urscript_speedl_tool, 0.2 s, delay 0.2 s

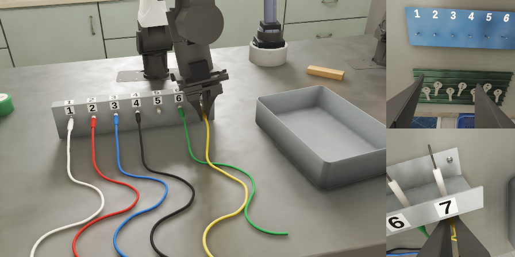R 9 338 591, 18 97 -19, 97 -15 18, 8. L 514 263 568, 1 100 -3, 100 -1 3, 75. Camera 1225, -1 53 85, 100 3 0

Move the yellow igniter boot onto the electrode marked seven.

speedl(in_tool([0.005, 0.002, -0.006, 0.00, -0.03, -0.02]), a=5) # right
rq_move(255) # right
speedl(in_tool([0.000, 0.000, 0.000, 0.00, 0.00, 0.00]), a=5) # left
rq_move(0) # left
